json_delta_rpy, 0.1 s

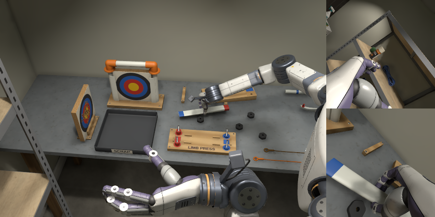R 582 -490 863, 0 0 -100, 50 -86 0, 29, tips 15 23 124, 24 68 125, 6 67 126, -10 41 57, -22 42 52. L 499 404 1553, 96 -26 9, -26 -97 0, 96, tips 15 12 123, 21 -106 124, 4 -106 125, -13 -107 122, -28 -104 102. Base. Camera 279 735 2091, 28 -66 -70, -93 -36 -4

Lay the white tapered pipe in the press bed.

{"right": {"position": {"x": -2.3, "y": 8.9, "z": 5.0}, "rotation": {"roll": -0.1, "pitch": 0.0, "yaw": 7.6}, "grip": 0.15}}
